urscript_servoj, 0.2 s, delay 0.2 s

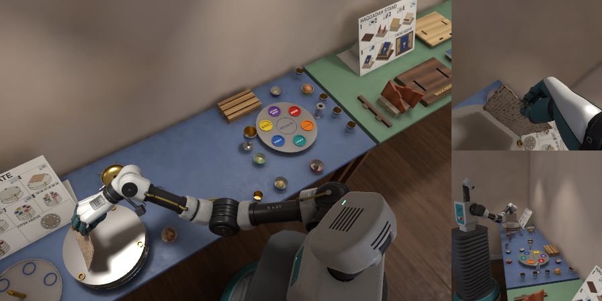R joints 59 -13 61 41 -68 -49, 710 64 264, 33 42 -84, 43 73 53, 0, tips 15 39 124, 21 55 125, 3 52 125, -12 52 121, -28 50 109. Torso joints 342. Base. Camera 212 237 1268, 15 -50 -85, -95 -32 2
servoj([1.0269, -0.2350, 1.0693, 0.7142, -1.1852, -0.8625])
rq_move(255)
set_thumb([0.015, 0.039, 0.124])
set_index([0.021, 0.055, 0.125])
set_middle([0.003, 0.052, 0.125])
set_ring([-0.012, 0.052, 0.121])
set_little([-0.028, 0.050, 0.109])
set_torso([0.342])
set_base([0.000, 0.000, 0.0000])

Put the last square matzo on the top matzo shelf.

servoj([0.9864, -0.2095, 1.0549, 0.8027, -1.1363, -0.9407])
set_thumb([0.013, 0.053, 0.119])
set_index([0.020, 0.049, 0.123])
set_middle([0.004, 0.047, 0.122])
set_base([0.000, 0.000, -0.0003])
